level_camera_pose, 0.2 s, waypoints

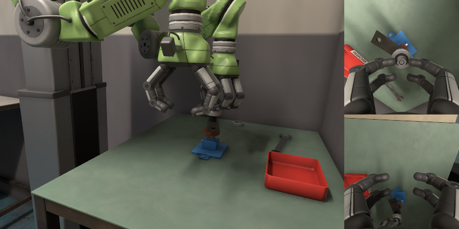R 23 110 448, 0 100 0, -94 0 35, 47, tips 18 -31 131, 18 31 130, -18 32 131, -18 -32 131. L 133 141 633, 0 100 0, -43 0 90, 23, tips 19 19 131, 18 -19 131, -18 -19 131, -18 19 130. Base. Camera 260, 1 25 97, 100 -3 0
R506527362500600500406500535047t500500500i500500500m500500500r500500500 L533535408500600500457500590023t500500500i500500500m500500500r500500500 B500500500

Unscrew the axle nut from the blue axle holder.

Rt500499500 L534535406500600500506500600023r500500499
